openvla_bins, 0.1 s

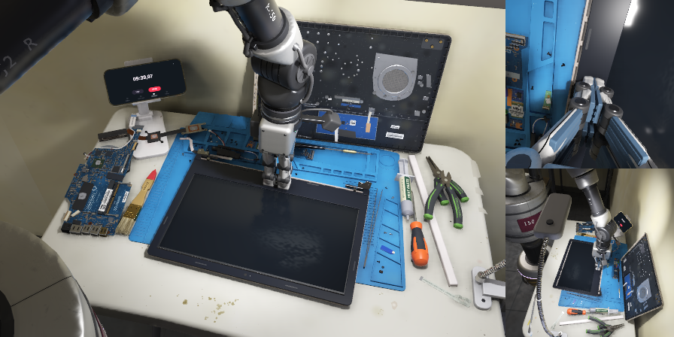R 45 17 882, 0 68 73, -28 71 -65, 0. Camera 688, 0 -68 -74

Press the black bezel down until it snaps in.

127 129 128 128 128 128 1
